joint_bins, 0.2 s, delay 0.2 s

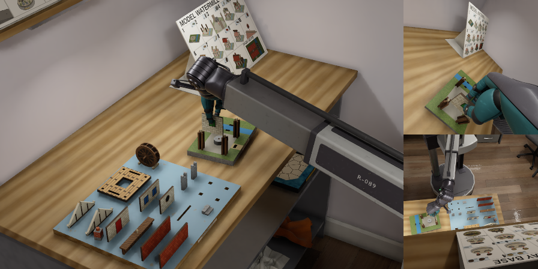R joints 27 98 236 -33 -85 68, 680 -431 989, -1 3 -100, -12 -99 -3, 0, tips 15 39 122, 23 55 121, 5 53 123, -8 29 64, -17 31 57. Torso joints 592. Base. Camera 336 1049 1954, 20 -80 -56, -97 -24 -2

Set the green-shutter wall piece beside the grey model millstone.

128 127 128 128 129 128 0 127 128 127 128 128 128 129 129 128 128 128 128 128 128 128 128 128 128 128
